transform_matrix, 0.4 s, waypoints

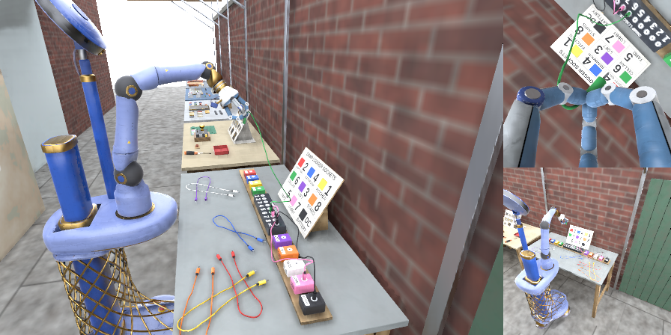R 556 49 1329, 58 -32 -75, 3 93 -37, 0, tips 0 -8 134, 6 4 130, -7 7 134. Base. Camera 344 -1199 1618, 17 91 -38, 98 -19 -2
matrix: -0.817 0.031 0.576 0.556 -0.187 0.930 -0.316 0.049 -0.545 -0.366 -0.754 1.329; gripper: 0.000; thumb: 0.000 -0.008 0.134; index: 0.006 0.004 0.130; middle: -0.007 0.007 0.134
base: 0.000 0.000 0.000

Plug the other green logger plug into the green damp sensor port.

matrix: -0.894 -0.027 0.447 0.496 -0.207 0.910 -0.358 0.089 -0.397 -0.413 -0.820 1.222; gripper: 0.004; thumb: 0.000 0.007 0.122; index: -0.008 -0.004 0.118; middle: 0.011 -0.007 0.115
